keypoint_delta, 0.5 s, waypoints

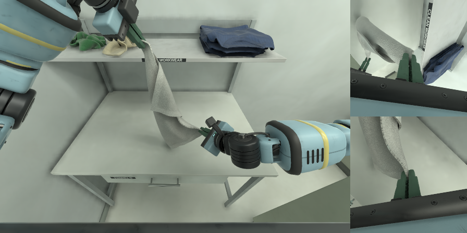R 115 403 343, -32 54 78, 58 -54 61, 3. L -100 93 418, 31 76 57, 25 -64 72, 3. Base. Head 0 43. Camera 1414, 0 68 73, 100 0 0

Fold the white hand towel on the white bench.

R435535484489476512490486504 L558462520474514495473507501
